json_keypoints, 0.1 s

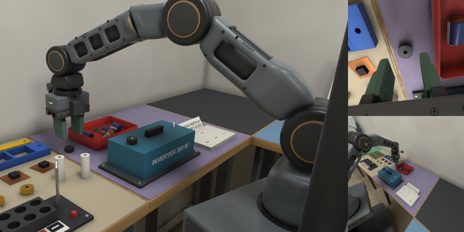R 563 284 60, 1 0 -100, 28 -96 0, 38. Base. Camera -208 537 378, 75 -58 -32, -59 -80 7
{"arm": {"points": [561.8, 283.9, 180.4, 554.8, 311.7, 60.3, 571.3, 255.7, 60.5]}, "base": [0.0, 0.0, 0.000]}

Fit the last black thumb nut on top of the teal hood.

{"arm": {"points": [561.4, 284.9, 161.2, 554.4, 312.8, 41.1, 570.8, 256.7, 41.3]}}
